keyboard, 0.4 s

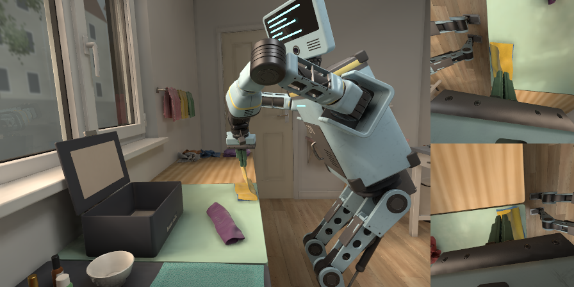R 106 243 1272, 1 98 18, 100 0 -2, 2. L 104 233 1040, 8 97 23, -96 1 27, 2. Base. Camera 389, -1 14 99, 100 5 0

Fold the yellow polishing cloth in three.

R> a3 f1 x2 L> a3 f2
